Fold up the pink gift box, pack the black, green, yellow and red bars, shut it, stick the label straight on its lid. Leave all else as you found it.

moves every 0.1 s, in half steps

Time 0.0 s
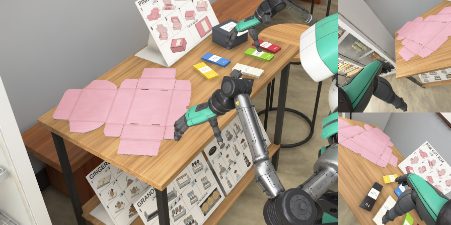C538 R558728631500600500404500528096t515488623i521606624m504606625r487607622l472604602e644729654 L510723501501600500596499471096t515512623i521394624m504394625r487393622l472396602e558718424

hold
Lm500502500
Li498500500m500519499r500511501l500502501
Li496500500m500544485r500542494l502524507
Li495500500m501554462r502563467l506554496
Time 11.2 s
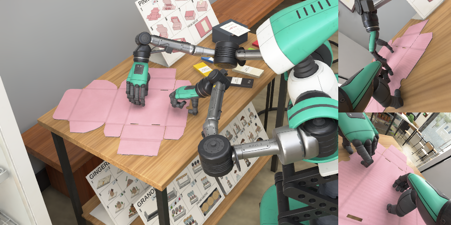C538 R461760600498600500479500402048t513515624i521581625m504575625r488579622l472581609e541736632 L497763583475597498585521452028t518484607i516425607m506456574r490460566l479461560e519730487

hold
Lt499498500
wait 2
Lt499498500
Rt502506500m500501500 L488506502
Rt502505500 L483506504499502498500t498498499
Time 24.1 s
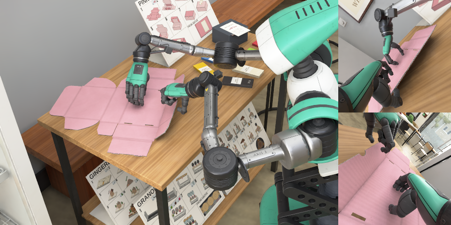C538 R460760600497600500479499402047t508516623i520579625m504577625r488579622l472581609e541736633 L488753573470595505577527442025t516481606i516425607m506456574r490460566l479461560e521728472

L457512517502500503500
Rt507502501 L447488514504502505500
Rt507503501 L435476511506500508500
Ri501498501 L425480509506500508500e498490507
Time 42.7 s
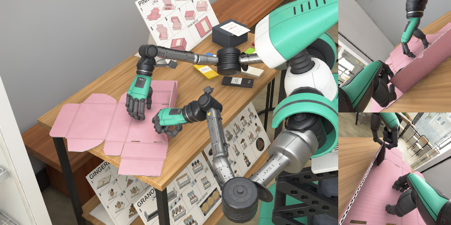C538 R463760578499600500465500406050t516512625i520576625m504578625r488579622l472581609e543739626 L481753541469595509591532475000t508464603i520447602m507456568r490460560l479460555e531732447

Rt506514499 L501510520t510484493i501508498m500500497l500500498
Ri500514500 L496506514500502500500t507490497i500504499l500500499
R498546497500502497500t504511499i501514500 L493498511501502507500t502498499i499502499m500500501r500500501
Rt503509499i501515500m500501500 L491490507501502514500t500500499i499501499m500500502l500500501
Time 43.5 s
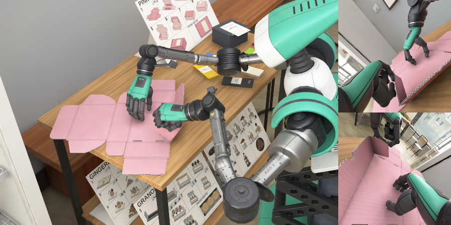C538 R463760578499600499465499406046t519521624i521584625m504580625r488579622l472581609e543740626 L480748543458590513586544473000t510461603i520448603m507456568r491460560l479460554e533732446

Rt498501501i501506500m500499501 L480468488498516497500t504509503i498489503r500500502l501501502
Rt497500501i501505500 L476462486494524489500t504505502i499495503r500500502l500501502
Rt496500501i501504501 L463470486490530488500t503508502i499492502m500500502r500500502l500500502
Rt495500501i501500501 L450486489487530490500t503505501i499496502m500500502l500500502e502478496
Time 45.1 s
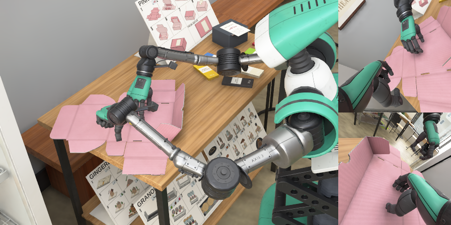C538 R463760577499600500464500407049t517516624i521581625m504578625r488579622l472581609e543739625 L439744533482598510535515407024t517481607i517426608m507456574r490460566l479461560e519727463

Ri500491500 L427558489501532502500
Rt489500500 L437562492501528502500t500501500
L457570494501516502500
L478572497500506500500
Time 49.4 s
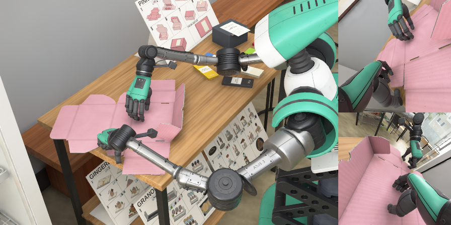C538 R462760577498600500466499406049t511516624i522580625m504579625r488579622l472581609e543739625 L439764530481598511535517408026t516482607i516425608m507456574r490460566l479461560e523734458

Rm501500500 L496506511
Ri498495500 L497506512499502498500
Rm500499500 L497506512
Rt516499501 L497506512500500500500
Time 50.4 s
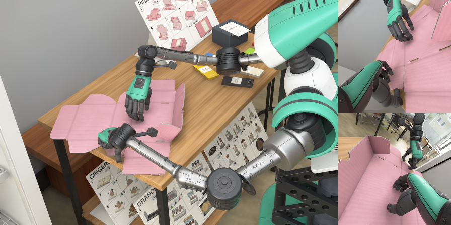C538 R462760577498600501466500406048t512515625i520579625m504578625r488579622l472581609e542739625 L439764532481598511534517408026t516482606i516425608m507456574r490460566l479461560e523734459

hold
Rt518500500 L496506508
Ri500495500 L496506511
hold
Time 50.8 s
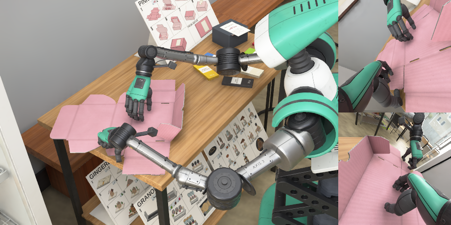C538 R462760577498600500465500406049t521515625i520578625m504578625r488579622l472581609e542739625 L439764532481598511534517408026t516482607i516425608m507456574r490460566l479461560e523735459

L496504508
L496502508
Rt506501500 L496500508
Rt502501500 L497496510t501498499
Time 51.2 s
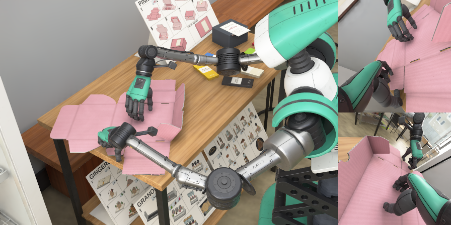C538 R462760577498600500465500406049t524514625i520578625m504578625r488579622l472581609e543739625 L439763532481598511534517408027t516483607i516425608m507456574r490460566l479461560e523734459

Rt500502500i501496500 L497492510
Rt498502500 L496490511t502497499
Rt497503500i502496500 L496488511
Rt498503500 L496486514
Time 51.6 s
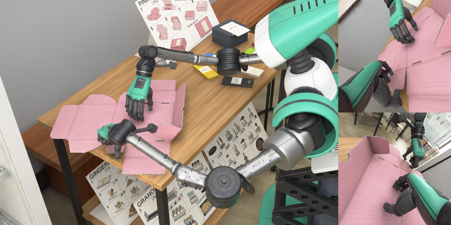C538 R463760577499600500464499407050t524514624i520578625m504578625r488579622l472581609e543739625 L439760533481598511534517408027t515483607i516425608m507456574r490460566l479461560e522734460

Rt497503501 L496484514t502497498
Rt496503501 L496486514t503496498
Rt494504501m499500500 L496488514
Rt493504500 L497488515
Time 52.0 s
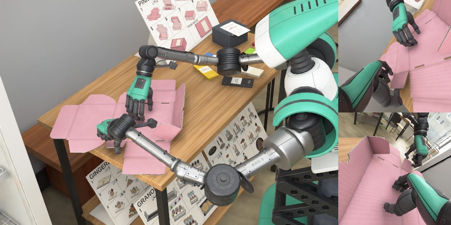C538 R463760577499600500464500407049t522514625i521577625m504578625r488579622l472581609e543739625 L440756534481598511534517408025t516481606i516425608m507456574r490460566l479461560e521732461

Rt492504500 L497490515
Rt491504500i502497500
Rt489505500
Rt488505500i501498500
Rt487505499 Lt503500500
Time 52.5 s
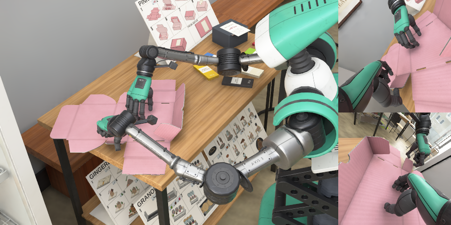C538 R463760577499600500463500407048t521514625i522577625m503578625r488579622l472581609e543739625 L440754535481598511534517408024t516480605i516425608m507456574r490460566l479461560e521731461

Rt486505499m501501500 L495510504
Rt486505499 L492510493
Rt488505500i500499501m501501501 L492516483500498497500t503501501
Rt490504500 L491532479t500501501
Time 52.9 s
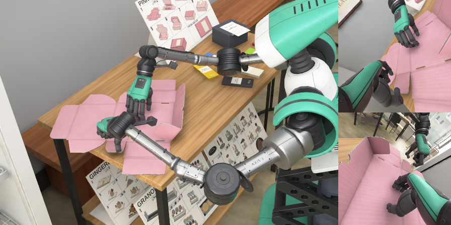C538 R463760577499600500464499407047t513516624i522578625m504579625r488579622l472581609e543740625 L440755533481598511534517408024t519480606i516425608m507456574r490460566l479461560e521732461

L492544483t498501501
Ri500499500 L492548493
Rt497502500 L493542503
Rt499501500 L495526517
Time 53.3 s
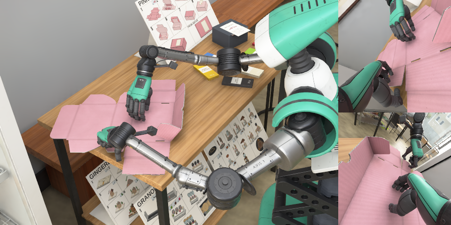C538 R463760577499600500464499407045t508518624i522577625m504578625r488579622l472581609e543740625 L439763531481598511535517408025t517481607i516425608m507456574r490460566l479461560e523735459

Rt501500500i499500500 L494508528
Rt502500500 L492486529
Rt503499500i499501500 L492470525503500500500
Rt504499501 L494456531507500502500
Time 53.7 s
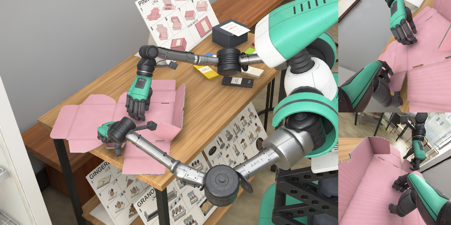C538 R463760577498600500465499406045t509518623i522577625m504578625r488579622l472581609e543740625 L439761535481598511535517408025t517481607i516425608m507456574r490460566l479461560e521734462

Rt506499501i498501500m499501500 L497454544511500504500e490484510
Rt507499502i498502501 L499460560514500504500t499500499
Rt508498502 L501474571517500505500
Rt509498502 L502496580519500505500t499500499
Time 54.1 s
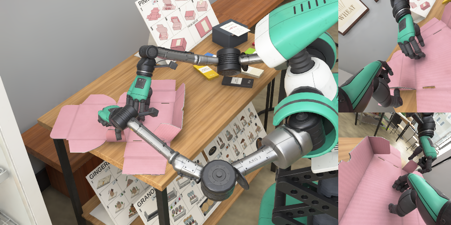C538 R463760577498600500465499406046t510518624i521578625m504579625r488579622l472581609e543739625 L440750548478595521534528410026t516482606i516425608m507456574r490460566l479461560e519733465

Rt510497501 L501520578518500506500
Rt510497501 L501540568515500506500t501500500
Rt511497501 L500550554511500504500
Rt512496501m501499500 L499548534507500502500
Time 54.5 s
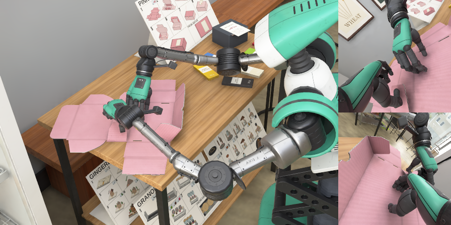C538 R462760577498600500465499406046t511517624i521578625m503579625r488579622l472581609e543739625 L441756563474591532533539414026t516482606i516425608m507456574r490460566l479461560e518739470

Rt513496501 L497538518t501500500
Rt513496501 L495524507
Rt514496501i500502500 L495500497499500498500
Rt515496501 L493466478495500497500
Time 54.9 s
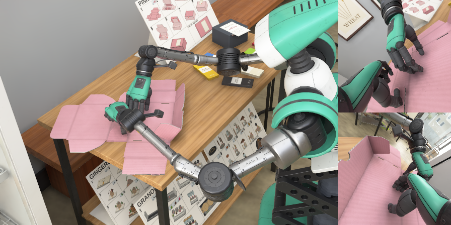C538 R462760577498600500465499406046t511517624i521578625m504578625r488579622l472581609e543739625 L441759565473591532532540414026t516481606i516425608m507456574r490460566l479461560e519740471

Rt515495501 L491432456492500496500e495456481
Rt516495501 L497422441486500496500
L508438433482502494500t499500500
Rt517494501m499501500 L527464425482502494500
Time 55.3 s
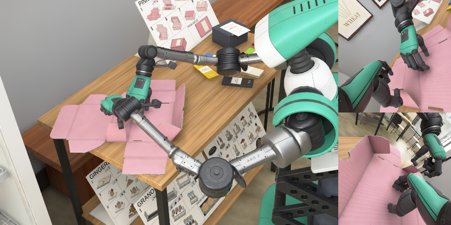C538 R462760577498600500466499406046t512517624i521578625m504578625r488579622l472581609e543739625 L442744553476594524533531411026t517482606i516425608m507456574r490460566l479461560e518731466

Ri499501501 L545486418481504495500
Rt518494501 L553498416481506495500
L553506416482506497500
L552516418486504498500
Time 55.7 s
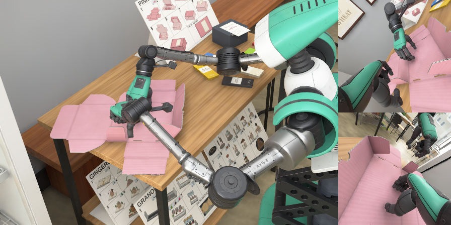C538 R462760577498600500465499406049t521515625i521578626m504579625r488579622l472581609e543739625 L453742534478597512531518407026t516481606i516425608m507456574r490460566l479461560e526728453

L549524417491504502500e565488425
L548536416497504502500
L546546417500502503500
Rt505499500 L543550422499502506500
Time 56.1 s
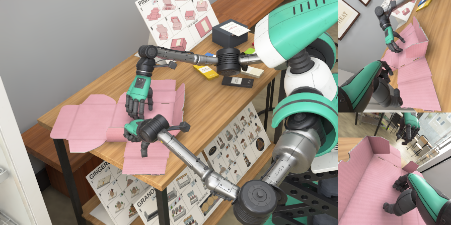C538 R463760577499600500465500406051t524513625i520578626m504579625r488579622l472581609e543739625 L464748516475596509528516405026t516481606i516425608m507456574r490460566l479461560e542726437

Rt503499500 L534556434499502506500
Rt502500500i501501500 L520566458501502502500
Rt500500501 L506566482
Rt499501501 L498542497
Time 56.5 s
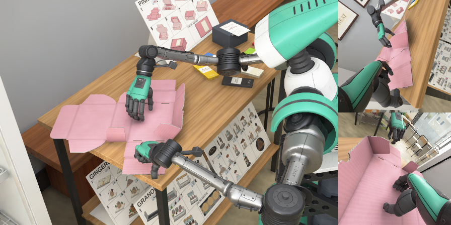C538 R463760577499600500465500406051t524513624i520579625m504579625r488579622l472581609e543739625 L470760506472596510527518405026t516481606i516425608m507456574r490460566l479461560e555722430

Rt497501501
Rt496501500 L496504501
Rt494502500i502500500
Rt493502500 L494506499
Rt492503501 L493512501
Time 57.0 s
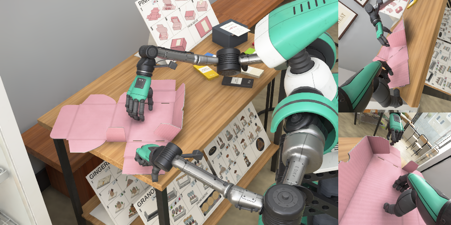C538 R463760577499600500464500407051t523513624i521579625m503579625r488579622l472581609e543739625 L470761506473596510527518405026t516481606i516425608m507456574r490460566l479461560e555722430

Rt490504501m501499501 L493516501
Rt489504500i501499501 L494516502
Rt488505500 L494516499
Rt487505499 L494518499
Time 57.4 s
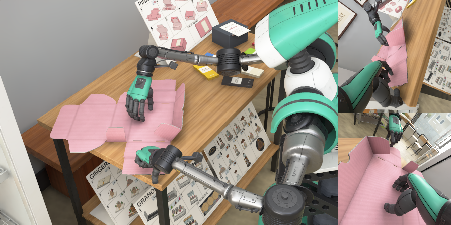C538 R463760577499600500463500407050t522513625i521579625m504578625r488579622l472581609e543740625 L470764506473596510527518405026t516481606i516425608m507456574r490460566l479461560e555722430

Rt485506499 L493518501498502501500
Rt486506499 L494506502499500498500t501500501
Rt488505499m501500500 L494504502
Ri501499500
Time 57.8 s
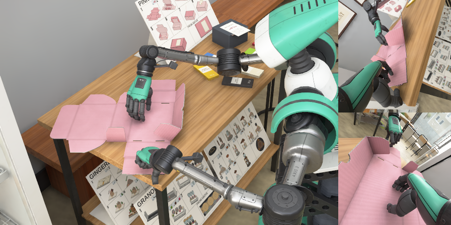C538 R463760577499600500464499407047t512516624i521579626m504578625r488579622l472581609e543740625 L470764506473596510527517405025t517481607i516425608m507456574r490460566l479461560e555722430

hold
Rt496503500
Lt500501500
Rt499502500i500499500m500501500
Rt500501500 L494506505500502500500
Rt501501501i500498501 L495506509t499500500
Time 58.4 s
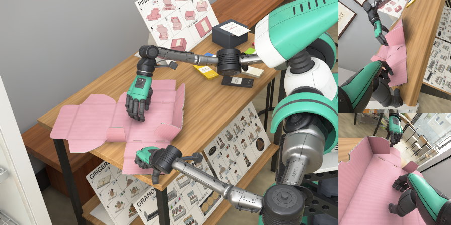C538 R463760577498600500464499407046t510517624i522579625m505578625r488579622l472581609e543740625 L470764506473596510526517405026t517482607i516425608m507456574r490460566l479461560e555722430

Rt502500501i499498501m499501501 L494506512
Rt503500501 L494506512500500500500
Rt504500501m499500500 L494506512
Rt505500501 L494506512
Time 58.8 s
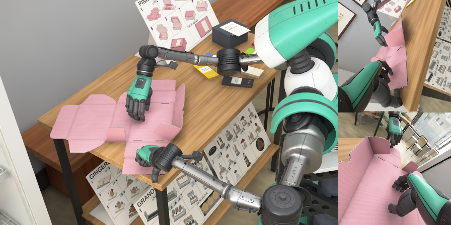C538 R463760577498600499465499406046t510517624i521578626m504578625r488579622l472581609e543740625 L470764508472596510526517405026t516482606i516425608m507456574r490460566l479461560e554723430

Rt506500501 L494504502
Rt507500501 L494506499t501499500
Rt508500501
Rt509499501 L496506501
Rt510499501i499499500
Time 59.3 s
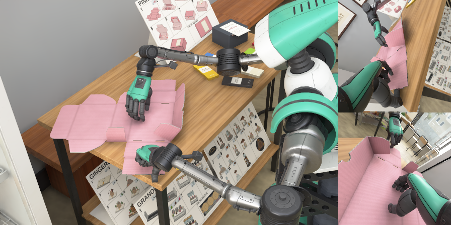C538 R463760577498600500465499406047t511517624i522578626m504579625r488579622l472581609e543740625 L470764508472596510526517405026t516482607i516425608m507456574r490460566l479461560e554723430

Rt510499501
Rt511499501
Rt512498501 L495506507
Rt513498501i498499500m501500500 L497506512
Rt514498501 L498508517
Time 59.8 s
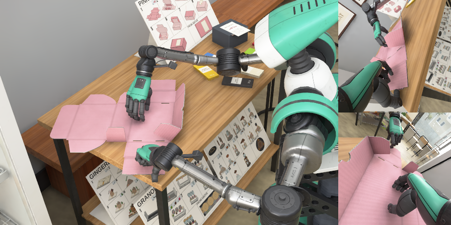C538 R463760577498600500466499406047t511516624i522578625m504578625r488579622l472581609e543739625 L470764508472596510526517405027t515483607i516425608m507456574r490460566l479461560e554723430

L497508515t502498499
Rt515498501 Lt503497499
Rt515499501
Rt516499501 L496506511
L496502514t504496498
Rt517499500i500501500m499500500 L496500514t504495498
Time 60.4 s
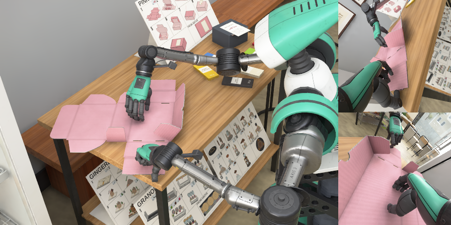C538 R462760577498600501466500406047t513515624i520577625m505578625r488579622l472581609e542739625 L470764509472596509526517405028t515484607i516425608m507456574r490460566l479461560e553723430

L497496512
Rt515500500 L497490512t503494497
L497486515
Ri500503501 L498486517t503494496
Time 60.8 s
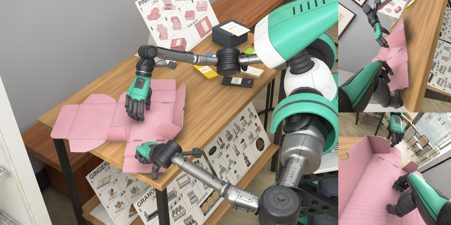C538 R462760577498600501466500406048t515514624i521576625m504578625r488579622l472581609e542739625 L470762509472596509526517405028t517484608i516425608m507456574r490460566l479461560e553723431

Rt515501500 L498484517t503493496
Ri500504501 L498484517
Rt512503500 L498486517t502494496
Rt508503501i500506502 L497488518
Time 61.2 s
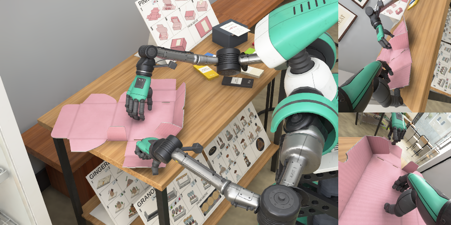C538 R463760577498600500465500406048t522513624i521575625m504578625r488579622l472581609e543739625 L471757510472596509526517405025t518481606i516425608m507456574r490460566l479461560e552723431

L497490518
Rt506504500i500507501 L497492518t502497498
Rt505504500i501508501 L497492518
Rt503504500i501509500 L495494517t502499499
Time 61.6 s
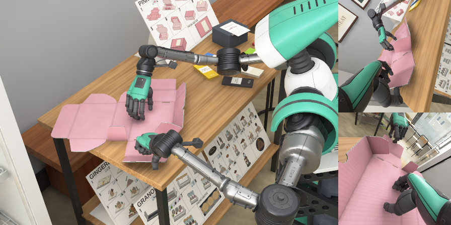C538 R463760578499600500465500406048t523514625i520575626m504578625r488579622l472581609e543739625 L471754511472596510525517405023t518479605i516425608m507456574r490460566l479461560e551723431

Rt502503500 L495494517
Rt501503500i501509500 L494498515t501500500
Rt500503500i501509501 Lt500501500
Rt498502500m501500500
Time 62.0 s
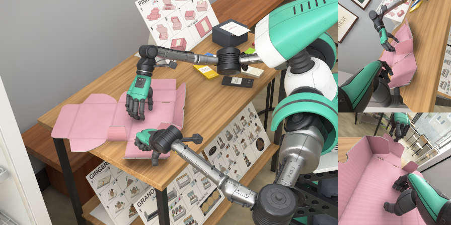C538 R463760578499600501464500407047t523515624i520577625m504578625r488579622l472581609e543739625 L471752513472596510526517405023t518479605i516425608m507456574r490460566l479461560e550724432

Rt497502500i501509501 L495508507t500501501
Rt496502500
Rt494503500i502510500 L493508498t501501500
Rt493503501i502510501 L492510483t501500500
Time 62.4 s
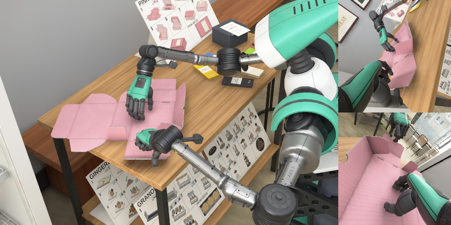C538 R463760578499600500464499407048t523515624i520577625m504578625r488579622l472581609e543740626 L471752513472596510526517405025t517481606i516425608m507456574r490460566l479461560e550723432

Rt492503501i502510501 L490522475
Rt490503501i502509501 L490540472t499500500
Rt489503500 L491556479
Rt488503499 L492558486
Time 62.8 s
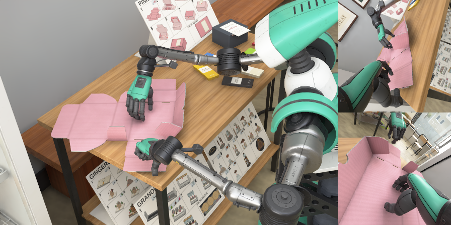C538 R463760578499600500464500407049t521515625i521580626m504578625r488579622l472581609e543740626 L471759508472595510526517405025t517481606i516425608m507456574r490460566l479461560e554722430

Rt487503499 L493544503
Rt487504499i501506500 L496522521
Rt488503499 L497500525
Ri501505500 L497484518502500499500
